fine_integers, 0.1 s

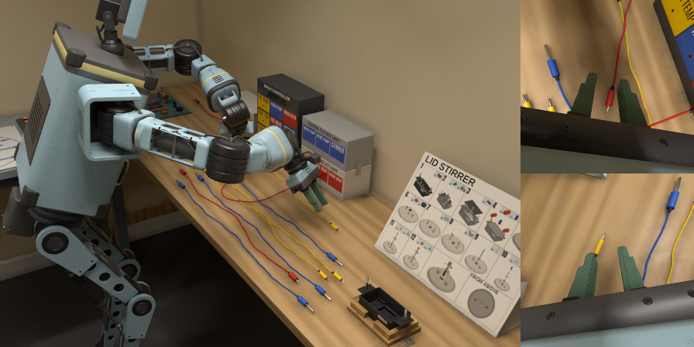R 580 -423 84, 39 -47 -79, -79 -62 -2, 29. L 507 55 83, 23 56 -80, 93 -37 0, 28. Base. Camera -172 -1726 970, 35 81 -47, 92 -39 0
57979,-42320,8366,24671,-12115,8522,2855,50698,5502,8275,-22217,-15054,-7479,2835,0,0,0

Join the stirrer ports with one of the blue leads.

56911,-45776,7963,23266,-13949,8072,2855,48982,6534,7937,-20681,-16542,-6995,2835,-10,2,1
